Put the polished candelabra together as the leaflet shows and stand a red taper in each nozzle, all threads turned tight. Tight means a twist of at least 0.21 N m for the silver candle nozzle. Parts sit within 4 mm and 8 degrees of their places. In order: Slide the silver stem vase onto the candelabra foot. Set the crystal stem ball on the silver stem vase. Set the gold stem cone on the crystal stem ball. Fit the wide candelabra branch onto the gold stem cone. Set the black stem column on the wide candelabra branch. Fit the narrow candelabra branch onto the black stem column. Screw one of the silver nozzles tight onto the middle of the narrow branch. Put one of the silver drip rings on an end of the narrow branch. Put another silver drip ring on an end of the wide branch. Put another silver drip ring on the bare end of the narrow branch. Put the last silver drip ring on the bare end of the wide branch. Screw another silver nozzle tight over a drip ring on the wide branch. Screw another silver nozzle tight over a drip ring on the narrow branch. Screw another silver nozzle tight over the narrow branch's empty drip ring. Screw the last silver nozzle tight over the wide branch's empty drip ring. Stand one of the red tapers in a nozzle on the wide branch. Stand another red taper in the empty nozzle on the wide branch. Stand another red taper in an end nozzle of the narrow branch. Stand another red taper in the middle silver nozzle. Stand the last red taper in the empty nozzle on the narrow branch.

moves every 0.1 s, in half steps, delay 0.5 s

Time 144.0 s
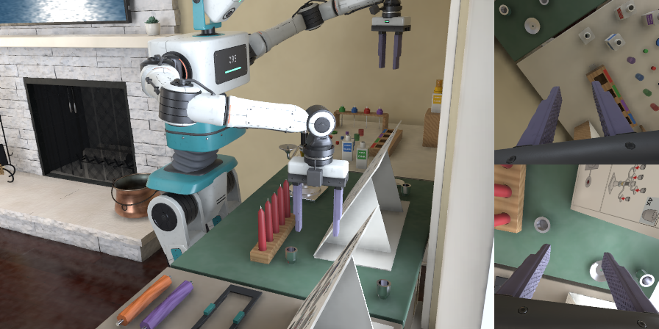C519 R537637502499600500595501469077e463555501 L622571686500600500434500575046e555525715

R516514483
hold
hold
hold
R500520500
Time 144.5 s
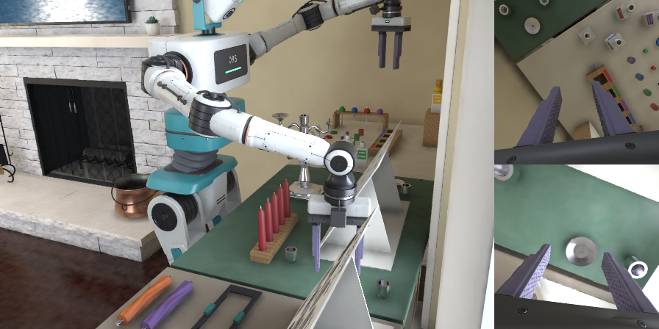C519 R546651484499600501598501481077e478564509 L622571686500600500434500575046e555525715

R500538500
R501544502
R502536499
R500520500
R500506500
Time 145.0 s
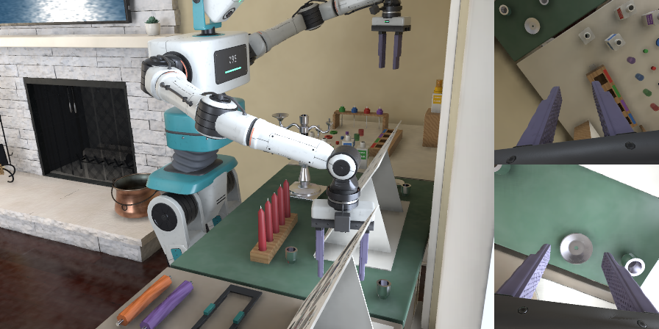C519 R547653482500600500598500481077e481566511 L622571686500600500434500575046e555525715

hold
R500500500500500500472
hold
hold
hold
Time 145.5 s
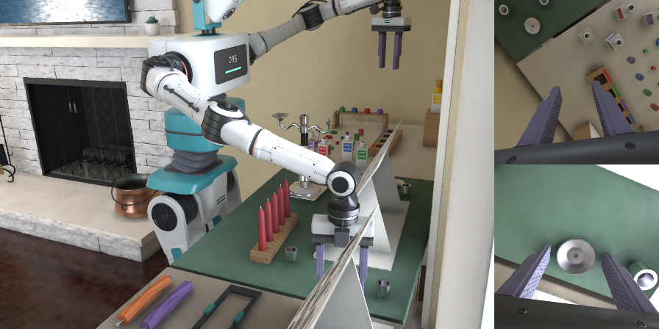C519 R548662483500600500598500481077e484571515 L622571686500600500434500575046e555525715

hold
hold
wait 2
R500476500500500500493
R497450504500502500504
R485432520500508500500
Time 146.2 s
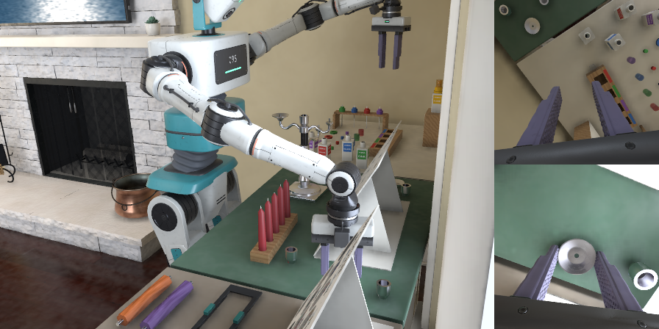C519 R547662482500600500598500481055e484571515 L622571686500600500434500575046e555525715

R473428541500514500500
R466430560502518499500
R467434575503518501500e446456470
R471438584503518501500e459460479
R476442589503520501500
R482446593501520502500
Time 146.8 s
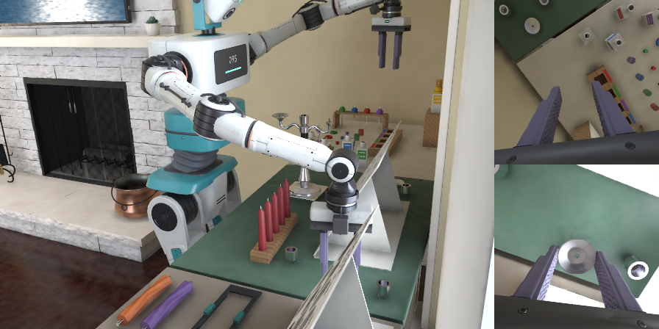C519 R546652484500600499598500479054e478565509 L622571686500600500434500575046e555525715

R485448595501520502500
R490452595503520501500
R494452596503518501500
R498454598501518502500
R500454599501520502504
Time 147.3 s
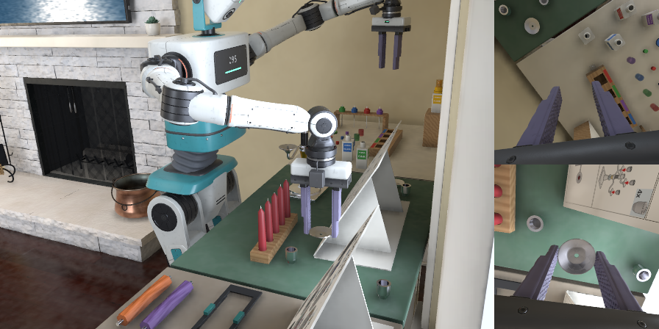C519 R538635505501600499593499462055e464554501 L622571686500600500434500575046e555525715

R505456599503520501500e543472522
R508458598502518499500
R511460599500518500500
R512460600500518500500
R516460599502520499500
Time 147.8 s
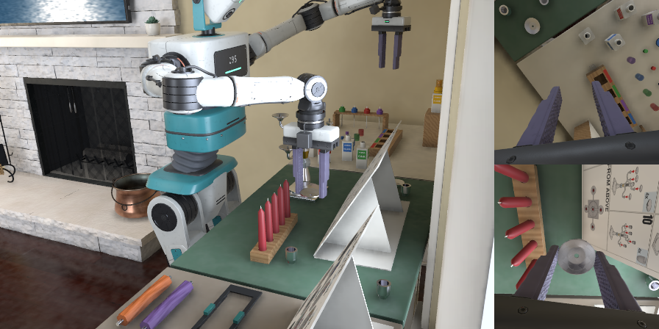C519 R536621531500600499584499446054e467549502 L622571686500600500434500575046e555525715

R517462598503520501500
R522462598500518500500
R524464597500518500500
R524466597502516499500
R526464598502514499500
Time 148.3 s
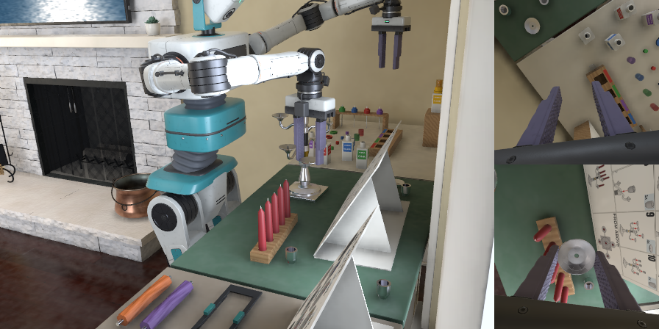C519 R538609559500600499573499431053e481541511 L622571686500600500434500575046e555525715

R529466595
R531468589
R525476572
R518484551
R511490528
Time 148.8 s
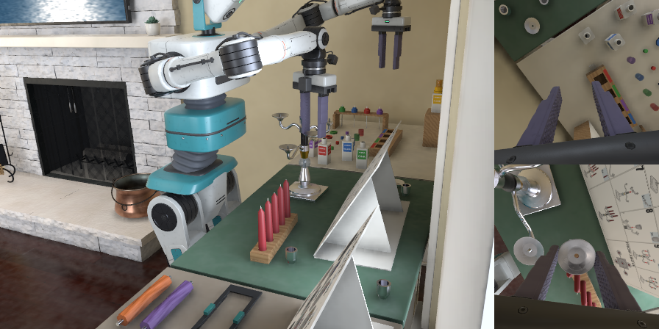C519 R544599586499600499560500420053e497535528 L622571686500600500434500575046e555525715

hold
hold
hold
hold
R504502503
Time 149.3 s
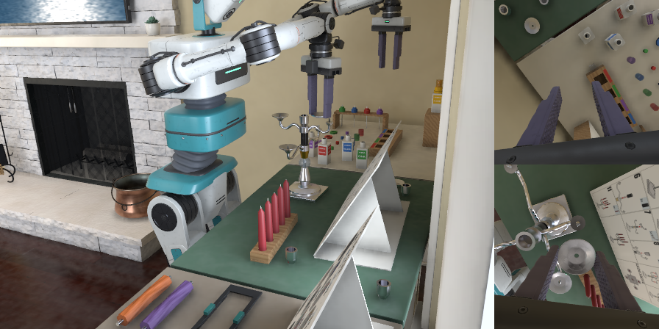C519 R551591608499600500557500418053e507531547 L622571686500600500434500575046e555525715

R506504504
R509504505
R510504506
R510504506
R509504505
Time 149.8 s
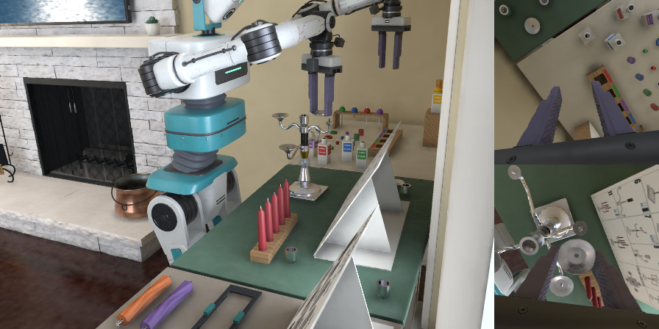C519 R551591609500600500557500418053e508530548 L622571686500600500434500575046e555525715

R509504505
R509504505
R510504506
R508504507
R507504506
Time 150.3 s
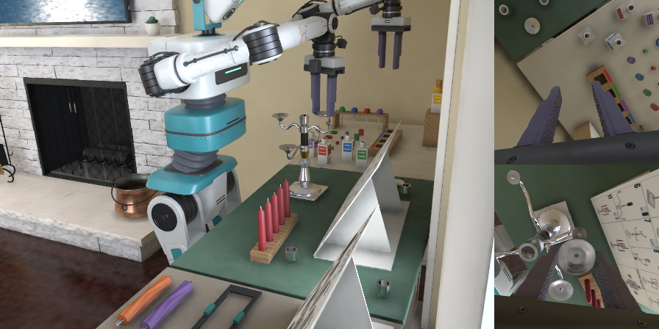C519 R554592610499600500557500418053e509531551 L622571686500600500434500575046e555525715

R509504505
R510504506
R508504507
R507504506
R506504504
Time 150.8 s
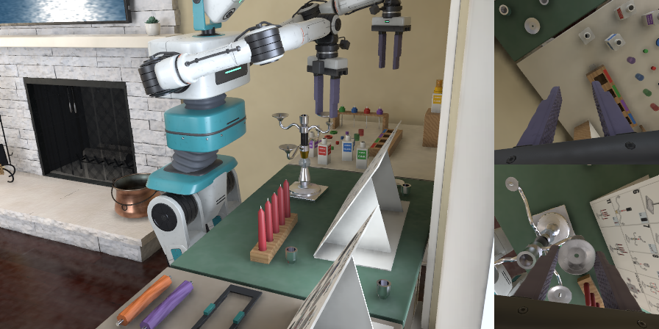C519 R556593612499600500557500418053e510532553 L622571686500600500434500575046e555525715

R505506502
R503510501
R500512500
R500510500
R500510500
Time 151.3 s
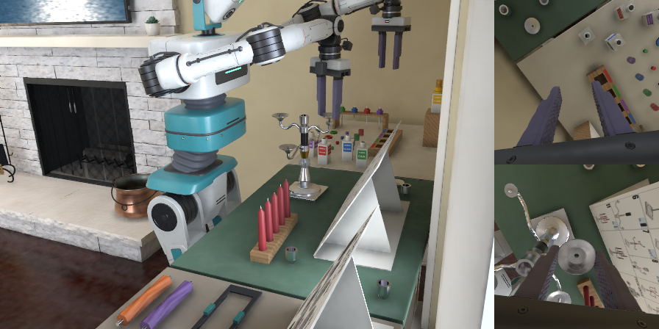C519 R558594613499600500557500418053e511533556 L622571686500600500434500575046e555525715

R500510500
R500506500
hold
hold
R500502500500500500516
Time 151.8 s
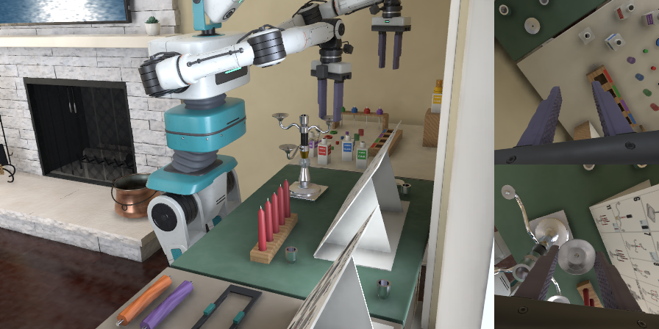C519 R559597614499600500557500418053e511534556 L622571686500600500434500575046e555525715

hold
hold
hold
hold
hold
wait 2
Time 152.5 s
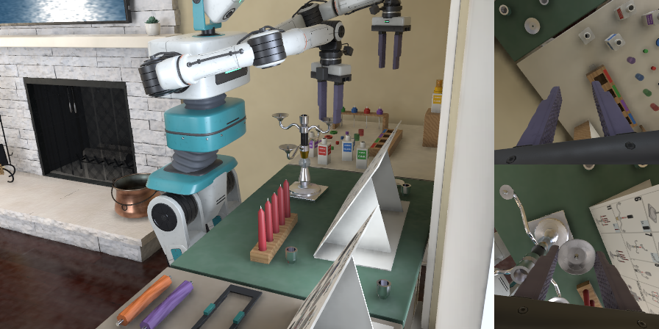C519 R559598614500600500557500418054e511535556 L622571686500600500434500575046e555525715

R498482496 L500522487500508500531
R495464489 L499546470500516500500
R486464465 L497568455500522500500
R475472437 L496580444500526500500
R466480414e463482418 L495586438500528500500
R461484403 L496588435500530500500
R458488401 L495588438500530500500
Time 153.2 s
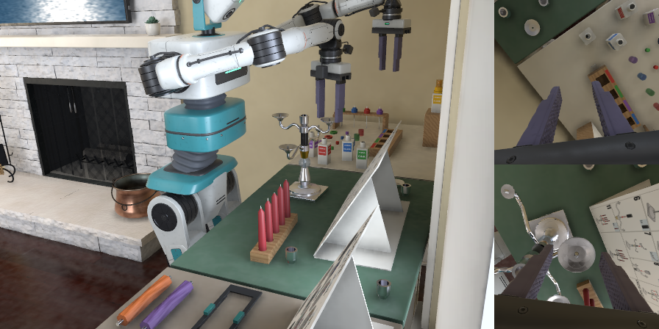C519 R559595613500600500557500418069e511534556 L622574684500600500437500578046e556525715

R457492399 L495588438500530500500e516524473
R459496398 L495588438500530500500e516524468
R459498398 L495588438497532499500e519528465
R461502399 L497590442497530499500e518534463
R461504399 L500592445500530500500
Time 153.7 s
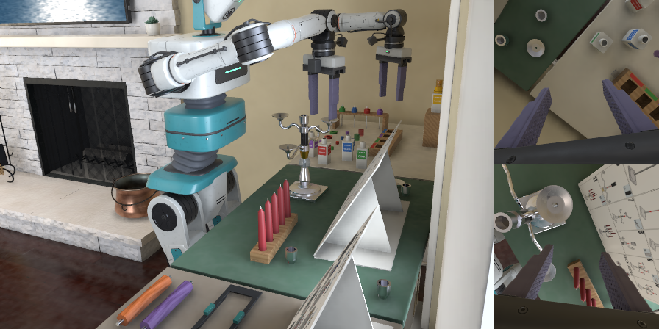C519 R550589593500600500557500418069e503529538 L620597668500600501459499591077e559533713

R459506398 L501592446500530500500
R461508399 L499592447499530498500
R462508401 L501592451499530498500
R462508405 L504590456500528500500
R470506423 L503574470500518500500
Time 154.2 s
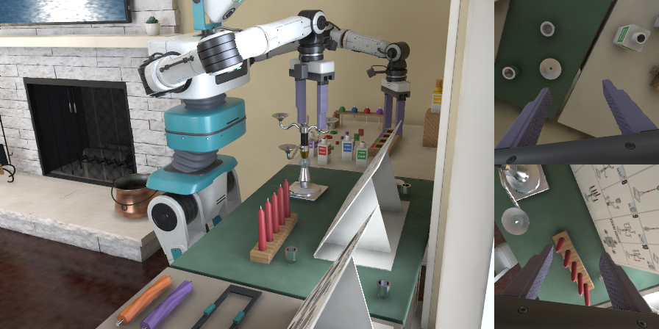C519 R539588564500600500557500418069e485531516 L619622652500600500488500599077e564541703

R480504448 L502552481499510498500
R490500474 L503526492
R497500493
L502500499
hold
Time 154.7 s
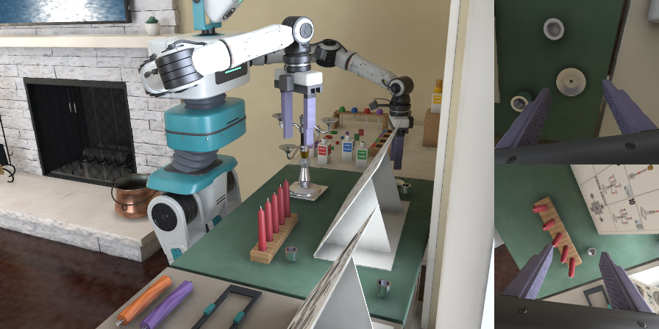C519 R528590537500600501557500418069e465537503 L619648638499600501515499599077e567555687

hold
L499520498
L499538498
L499542498
L500534500
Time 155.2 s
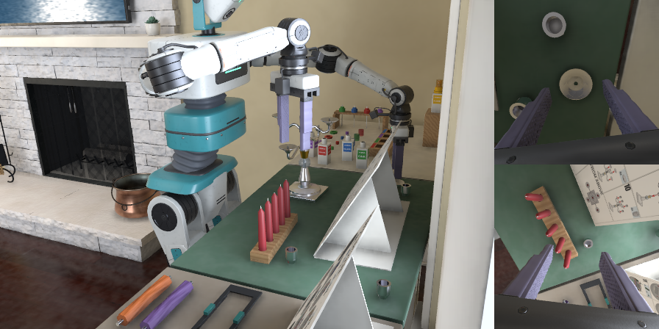C519 R526591532500600500557500418069e459538501 L620653636500600500518500598077e567560684

L500520500
hold
hold
L501500502500500500472
hold
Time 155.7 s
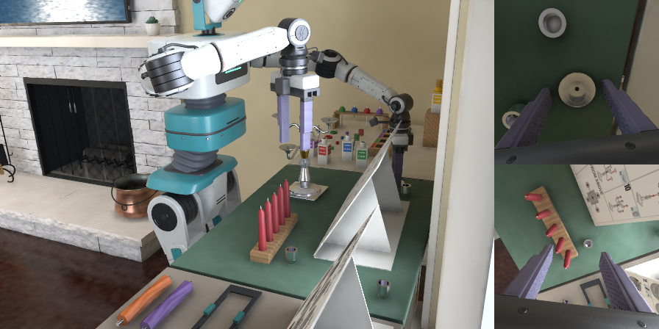C519 R526591532500600500557500418069e460538501 L620660636500600500518500598077e567564681

L500500500
hold
hold
hold
hold
L500500500500502500493
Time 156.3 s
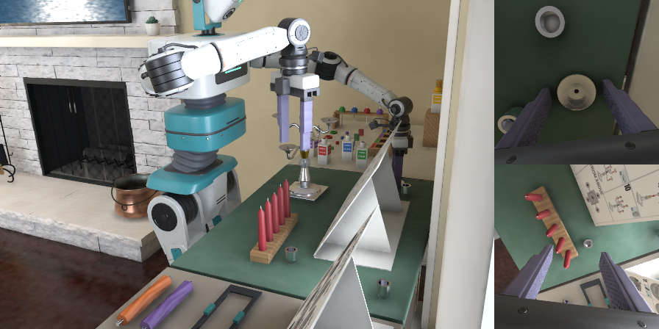C519 R526591532500600500557500418069e460538501 L620662636500600500518500598077e566565680

hold
hold
L500480500
L498462501
L484454503
L468452506
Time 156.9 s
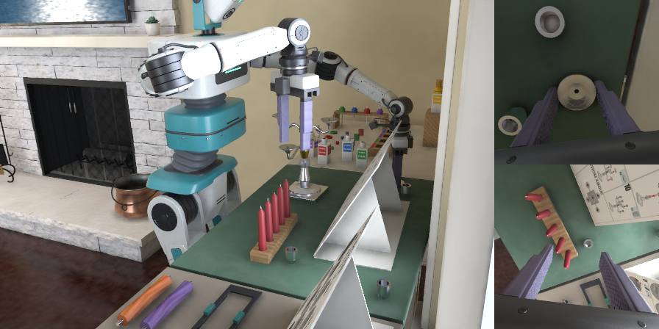C519 R526591532500600500557500418069e460538501 L620662636500600500519500598055e566565680

L451444512e500448557
L436436515
L428434516
L427434519499498503500
L428434516
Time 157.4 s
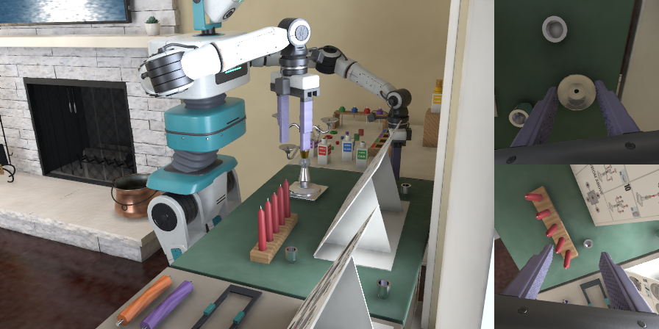C519 R526591532500600500557500418069e460538501 L617654636500600500519500598055e567561684

L428434516
L426434517
L426436517e478464542
L426438517e477468540
L424438518
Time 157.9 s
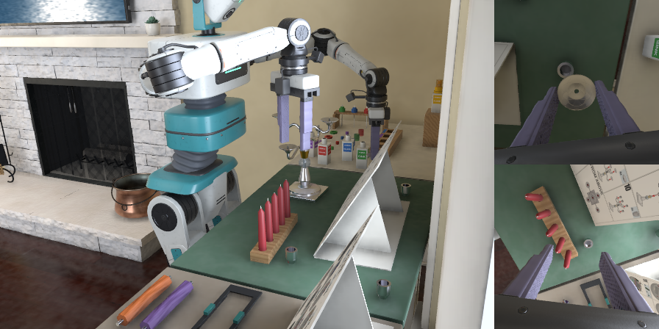C519 R526591532500600500557500418069e460538501 L599636641501600500518500598055e565547703

L426440517
L431444517
L445456515
L460470510
L480486505
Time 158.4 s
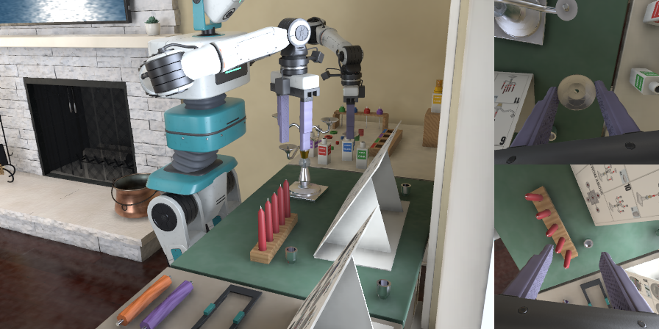C519 R526591532500600500557500418069e460538501 L579618646501600499518500598055e559538716

hold
hold
L499500498
L496500500
L492502502
